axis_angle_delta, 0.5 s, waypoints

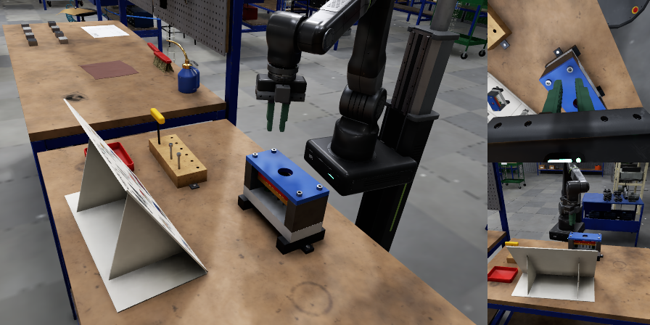R 464 176 223, 0 0 -100, -94 34 0, 19. Base. Camera 881 934 624, -35 -78 -51, -93 37 6

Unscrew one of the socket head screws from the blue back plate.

position: -0.4 -0.2 -6.3; rotation: 0.00 1.00 0.01 0.4
base: 0.0 0.0 0.0
